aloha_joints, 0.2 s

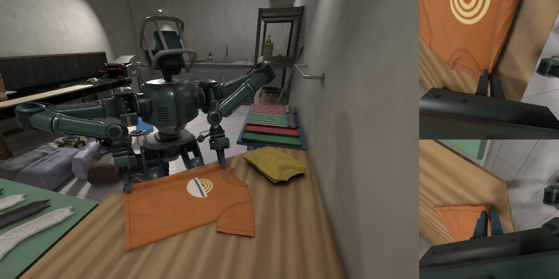R joints 117 75 -125 142 -117 72 -15, 369 -269 823, 42 -3 -91, -90 5 -42, 8. L joints 123 30 -129 134 -112 60 16, 388 114 822, 43 -2 -90, -90 5 -43, 7. Torso joints 259. Base. Camera 1012 -235 1300, -81 38 -44, 42 91 -1
[2.148, 0.516, -2.252, 2.346, -1.954, 1.044, 0.272, 0.06, 2.043, 1.302, -2.179, 2.485, -2.050, 1.253, -0.258, 0.08, 0.259, 0.000, 0.000, 0.000]

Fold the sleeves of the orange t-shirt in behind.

[2.154, 0.520, -2.249, 2.358, -1.951, 1.049, 0.277, 0.20, 2.048, 1.308, -2.176, 2.492, -2.043, 1.260, -0.261, 0.20, 0.259, 0.000, 0.000, 0.000]
